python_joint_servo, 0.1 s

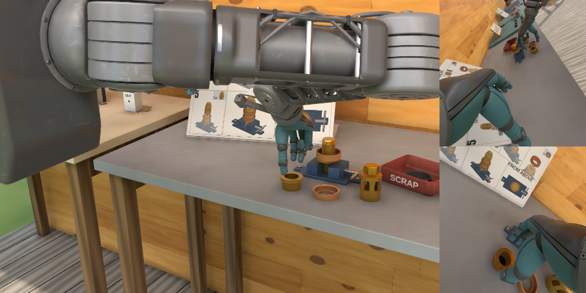R joints 81 54 -102 112 41 -56 72, 547 -195 62, 0 1 -100, 100 8 1, 62, tips 15 8 124, 24 85 125, 7 85 125, -10 40 66. L joints 60 39 -48 79 88 -78 -44, 614 190 170, 0 -1 -100, -29 96 -1, 96, tips 15 12 123, 21 -106 124, 4 -106 125, -13 -107 122. Torso joints 377. Base. Camera -390 -657 483, 77 53 -34, 56 -83 -4
right.servo_j([1.413, 0.951, -1.788, 1.955, 0.710, -0.981, 1.248])
right.gripper.move(0.062)
right.move_thumb(0.015, 0.008, 0.124)
right.move_index(0.024, 0.085, 0.125)
right.move_middle(0.007, 0.085, 0.125)
right.move_ring(-0.010, 0.040, 0.066)
left.servo_j([1.046, 0.674, -0.838, 1.381, 1.541, -1.367, -0.771])
left.gripper.move(0.096)
left.move_thumb(0.015, 0.012, 0.123)
left.move_index(0.021, -0.106, 0.124)
left.move_middle(0.004, -0.106, 0.125)
left.move_ring(-0.013, -0.107, 0.122)
torso.move(0.377)
base.move(0.000, 0.000, 0.000)

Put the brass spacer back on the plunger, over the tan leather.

right.servo_j([1.394, 0.945, -1.790, 1.943, 0.689, -0.969, 1.257])
right.move_thumb(0.015, 0.009, 0.124)
right.move_ring(-0.010, 0.041, 0.067)
